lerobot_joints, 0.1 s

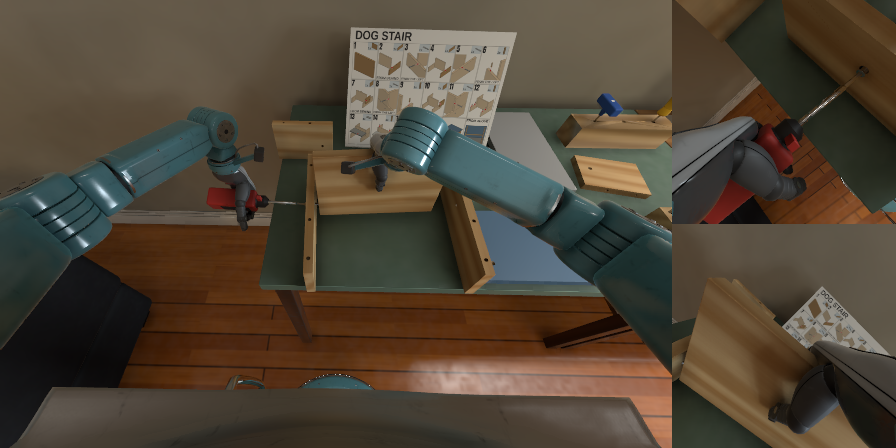R joints 62 24 -65 104 24 -87 65, 542 -78 941, 6 2 -100, 100 0 6, 11, tips 9 23 123, 21 48 125, 5 49 125. L joints 68 26 -72 58 73 -91 31, 490 219 835, -75 -4 -66, -66 -2 75, 0, tips 19 -23 125, 20 -39 107, 6 -31 87. Torso joints 323. Base. Camera 134 1 1367, 56 1 -83, 2 -100 0
{"right_j1.pos": 62.0, "right_j2.pos": 24.5, "right_j3.pos": -65.0, "right_j4.pos": 104.1, "right_j5.pos": 24.1, "right_j6.pos": -87.3, "right_j7.pos": 64.7, "right_grip.pos": 12, "right_thumb_x.pos": 9.3, "right_thumb_y.pos": 22.7, "right_thumb_z.pos": 123.1, "right_index_x.pos": 20.8, "right_index_y.pos": 48.2, "right_index_z.pos": 124.7, "right_middle_x.pos": 4.9, "right_middle_y.pos": 49.4, "right_middle_z.pos": 125.1, "left_j1.pos": 68.5, "left_j2.pos": 26.4, "left_j3.pos": -71.6, "left_j4.pos": 57.9, "left_j5.pos": 72.5, "left_j6.pos": -90.6, "left_j7.pos": 31.3, "left_grip.pos": 0, "left_thumb_x.pos": 18.9, "left_thumb_y.pos": -23.5, "left_thumb_z.pos": 125.4, "left_index_x.pos": 20.0, "left_index_y.pos": -39.2, "left_index_z.pos": 106.9, "left_middle_x.pos": 5.7, "left_middle_y.pos": -31.4, "left_middle_z.pos": 87.1, "t1.pos": 323.4, "forward.pos": 0.0, "left.pos": 0.0, "turn_left.pos": 0.0}

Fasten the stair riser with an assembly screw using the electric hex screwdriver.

{"right_j1.pos": 62.1, "right_j2.pos": 24.2, "right_j3.pos": -65.0, "right_j4.pos": 104.0, "right_j5.pos": 24.4, "right_j6.pos": -87.4, "right_j7.pos": 64.6, "right_grip.pos": 0, "right_thumb_x.pos": 17.7, "right_thumb_y.pos": 67.6, "right_thumb_z.pos": 103.2, "right_index_x.pos": 17.9, "right_index_y.pos": 19.3, "right_index_z.pos": 106.7, "right_middle_x.pos": 5.0, "right_middle_y.pos": 34.0, "right_middle_z.pos": 115.5, "left_j1.pos": 68.6, "left_j2.pos": 26.2, "left_j3.pos": -71.8, "left_j4.pos": 58.4, "left_j5.pos": 72.3, "left_j6.pos": -90.6, "left_j7.pos": 31.9, "left_grip.pos": 0, "left_thumb_x.pos": 22.0, "left_thumb_y.pos": -43.9, "left_thumb_z.pos": 122.6, "left_index_x.pos": 19.8, "left_index_y.pos": -33.2, "left_index_z.pos": 102.7, "left_middle_x.pos": 6.2, "left_middle_y.pos": -24.4, "left_middle_z.pos": 72.0, "t1.pos": 323.5, "forward.pos": 0.1, "left.pos": 0.0, "turn_left.pos": 0.0}
